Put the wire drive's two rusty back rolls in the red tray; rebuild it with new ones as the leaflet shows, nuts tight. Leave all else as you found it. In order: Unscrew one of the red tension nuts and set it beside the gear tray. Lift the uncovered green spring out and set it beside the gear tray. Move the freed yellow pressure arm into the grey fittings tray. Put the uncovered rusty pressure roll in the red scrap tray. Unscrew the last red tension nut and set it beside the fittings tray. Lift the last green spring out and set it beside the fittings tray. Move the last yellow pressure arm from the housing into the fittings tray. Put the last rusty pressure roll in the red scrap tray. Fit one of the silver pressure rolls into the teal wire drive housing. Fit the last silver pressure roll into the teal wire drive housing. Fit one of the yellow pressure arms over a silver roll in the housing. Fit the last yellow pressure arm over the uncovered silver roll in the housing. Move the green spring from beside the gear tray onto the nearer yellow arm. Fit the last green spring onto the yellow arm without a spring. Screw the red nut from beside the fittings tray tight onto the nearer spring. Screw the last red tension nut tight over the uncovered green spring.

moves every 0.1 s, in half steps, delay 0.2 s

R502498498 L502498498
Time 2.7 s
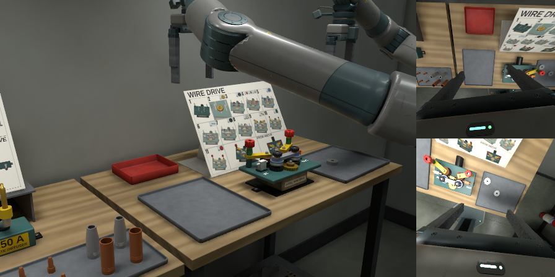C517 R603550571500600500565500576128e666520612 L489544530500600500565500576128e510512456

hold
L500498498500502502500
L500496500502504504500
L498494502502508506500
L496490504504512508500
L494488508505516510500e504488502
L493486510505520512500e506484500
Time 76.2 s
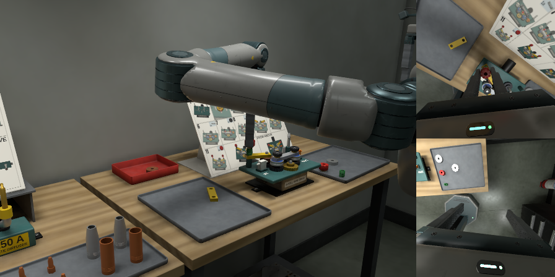C517 R673549582500600500589500546128e751514572 L531594540500600500503500600030e484532470

L504500500500356500500e504488506
L504500500500356500500
L502500500500356498500
L502500500500356498500e504488504
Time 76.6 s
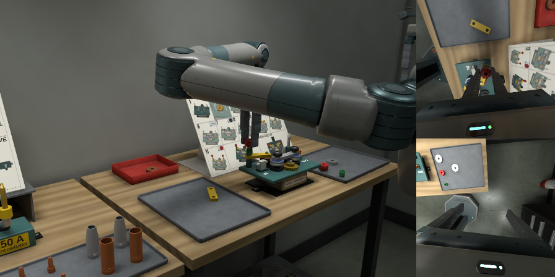C517 R673549582500600500589500546128e751514572 L531594540500600500429500571030e484530469

L502500500500354498500
L502500500500354498500
L502500500500354498500e504482502
L502500500500356498500
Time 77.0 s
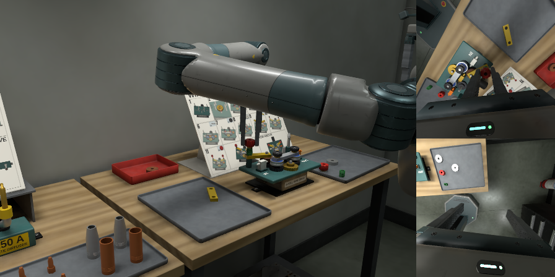C517 R674549582500600500589500546128e751514572 L532594540500600500400500496030e484528469

L502500500500356498500
L502500500500356500500
L500500500500356500500
L500500500500356500500e504484502
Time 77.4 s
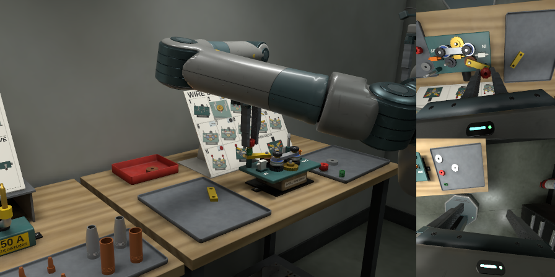C517 R674549583500600500589500546128e751514572 L532593540500600500435500424030e485525469

L500500500500354500500
L500500500500354500500
L500502500500374500500
L500502498500408500500
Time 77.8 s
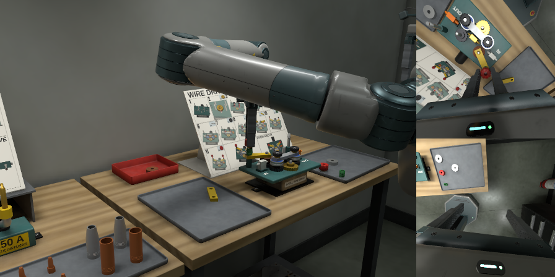C517 R674549583500600500589500546128e751514572 L532593540500600500511500401030e485523469

L500502498500444500514
L500502498500472500511
hold
hold
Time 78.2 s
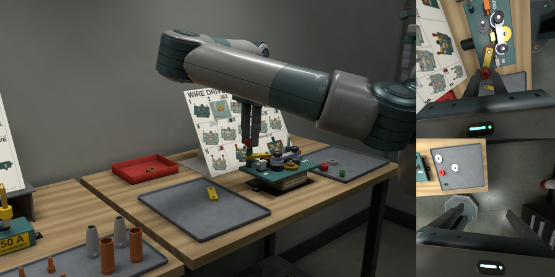C517 R674549583500600500589500546128e751514572 L532594540500600500558500419043e486521469

L502498498500524500500
L500496498502570500500e500502502
L500498498502610500500
L500498498500634500500
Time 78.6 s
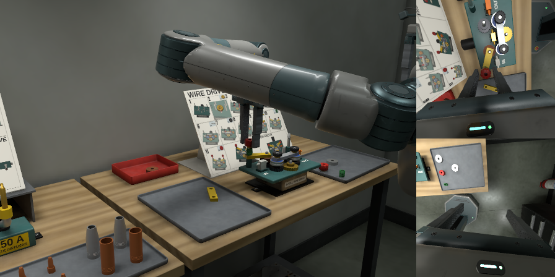C517 R674549583500600500589500546128e751514572 L532594540500600500555500416041e486522469

L500500498500642500500
L500498498500646500500e498516504
L500498498502646500500
L500498496502648500500
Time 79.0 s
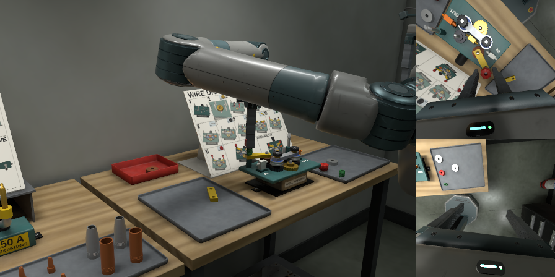C517 R674549583500600500589500546128e751514572 L532594540500600500484500401041e485523469

L500498496500648500500e498514504
L500498498500648500500
L502500500500646500500
L502500498500646500500
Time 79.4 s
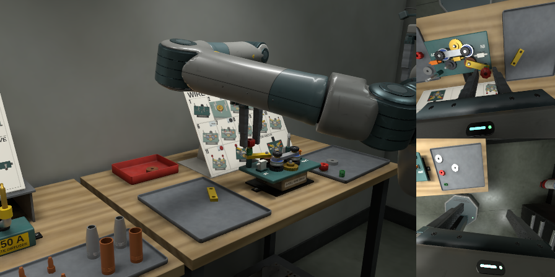C517 R674549583500600500589500546128e751514572 L532594540500600500416500446041e485526469

L500498498500646500500e500512506
L500498498500646500500
L500498498500648500500
L500498498500648498500
